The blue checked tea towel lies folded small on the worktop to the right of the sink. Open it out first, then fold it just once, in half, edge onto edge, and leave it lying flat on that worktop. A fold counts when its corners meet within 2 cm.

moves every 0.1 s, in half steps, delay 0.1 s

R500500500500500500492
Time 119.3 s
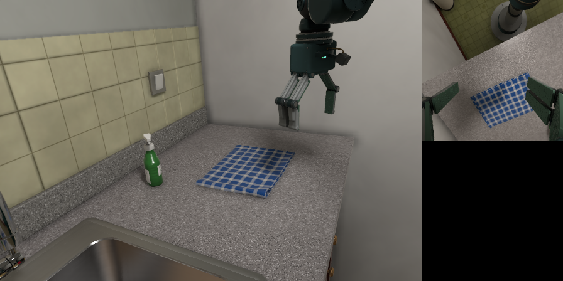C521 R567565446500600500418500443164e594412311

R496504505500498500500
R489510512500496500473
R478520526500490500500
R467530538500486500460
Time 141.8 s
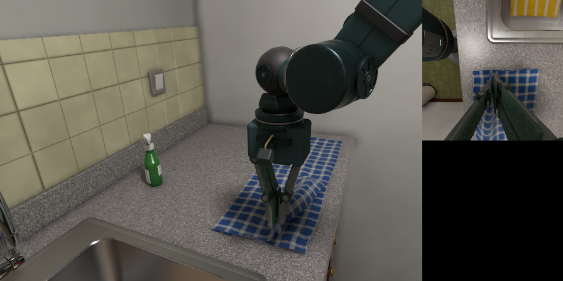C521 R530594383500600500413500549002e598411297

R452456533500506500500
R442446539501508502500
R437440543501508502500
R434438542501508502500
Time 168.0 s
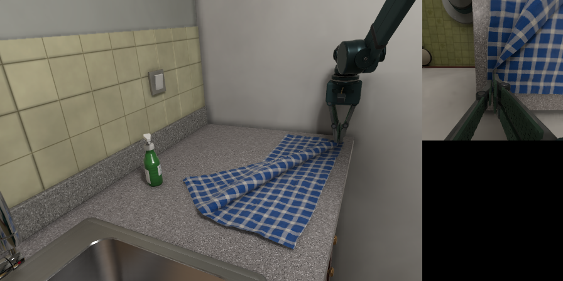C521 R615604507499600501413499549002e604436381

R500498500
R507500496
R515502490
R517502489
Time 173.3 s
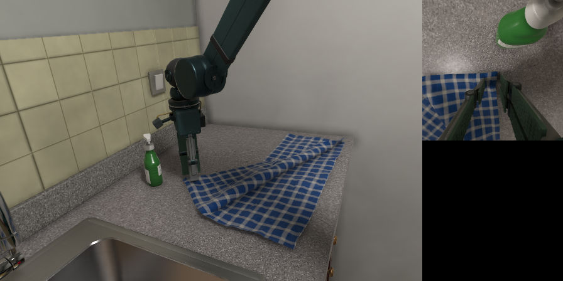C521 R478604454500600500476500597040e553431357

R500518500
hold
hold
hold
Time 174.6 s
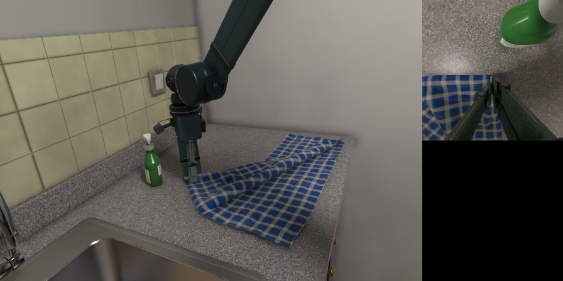C521 R478606454500600500474500597002e551432359

hold
hold
R507492496
R515482490
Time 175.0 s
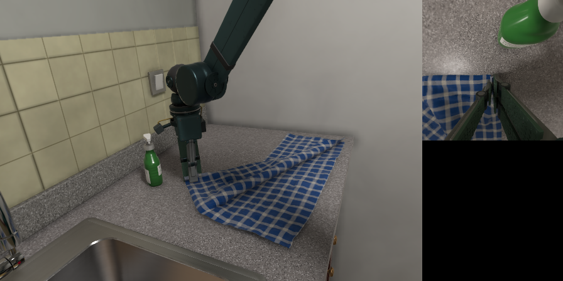C521 R479606454500600500474500597002e551432359

R524468485
R529462482
R527468483
R519478488
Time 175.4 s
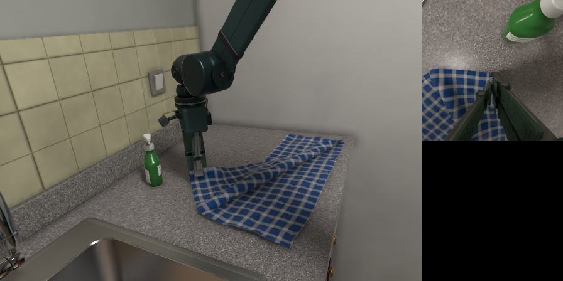C521 R485599450499600500474500597002e558427352

R507490493
hold
hold
hold
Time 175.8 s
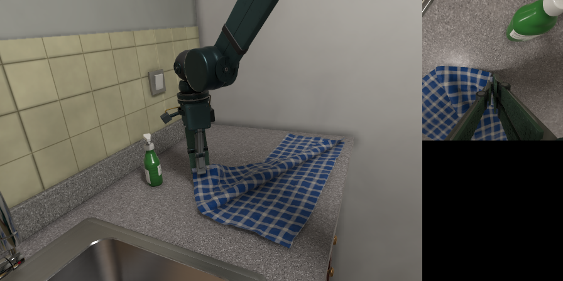C521 R486597449500600500474500597002e559426350

R511490495500498500500
R524480489500496500500
R542466480500492500500
R554456473500488500500
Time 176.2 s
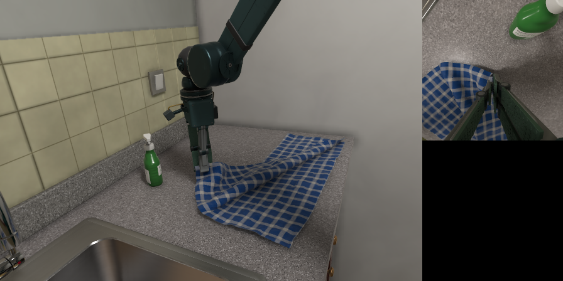C521 R489594447500600500472500596002e561425348

R567448464500486500500
R574444460502484499500
R573448451501484497500
R572456442499482498500
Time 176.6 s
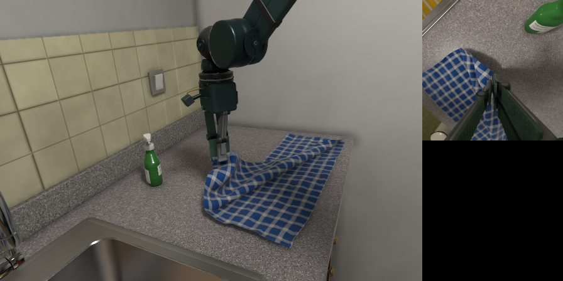C521 R504582439499600501461499592002e573418334

R567466431498476497500
R564476421498472497500
R555488415501470497500
R552498410499470498500
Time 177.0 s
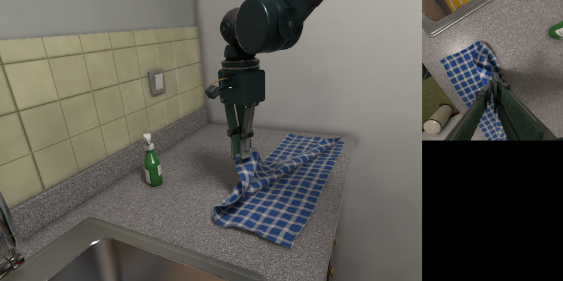C521 R519576424499600501445499583002e587413315

R545512407498470497500
R539526409496470498500
R528542413496474498500
R519558419497478499500
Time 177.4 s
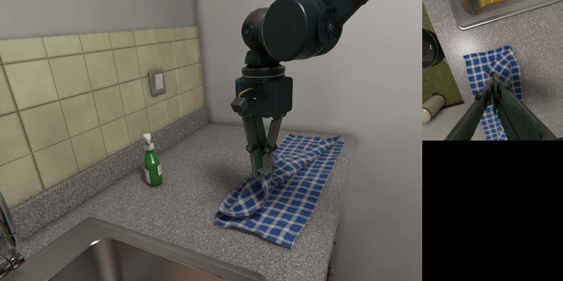C521 R528579403500600501427499569002e597411298

R510568427497478499500
R507572434497480499500
R504568450494486499500
R503560465494492499500
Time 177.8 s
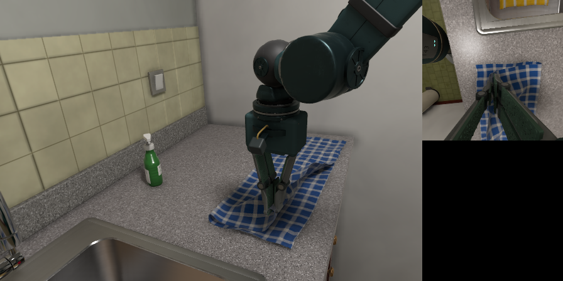C521 R531594388500600502418499557002e598411298

R503548479
R503534486497500499527
R501516494
hold
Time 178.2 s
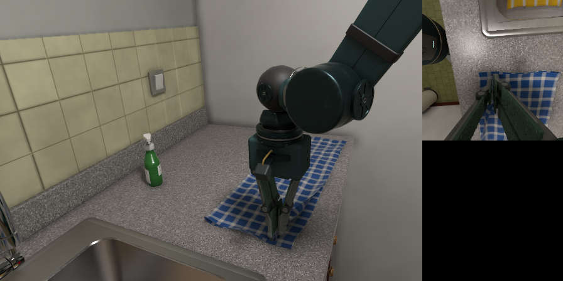C521 R532604383500600501417500555002e591412306

hold
R500500500
R508502495
R517504489
